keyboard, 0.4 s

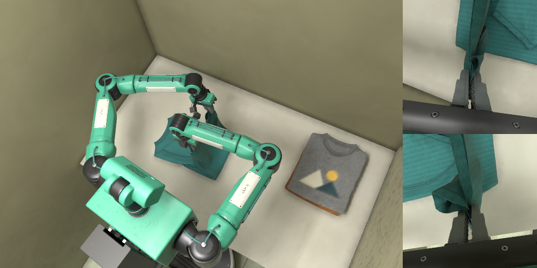R -244 1539 681, 9 100 -4, 89 -10 -44, 6. L -161 1539 862, 23 97 -11, -87 26 42, 5. Base. Camera 1792, -12 89 43, 99 13 0

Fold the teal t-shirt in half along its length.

R> a20 r1 w9 l1 L> a19 r1 w9 x5
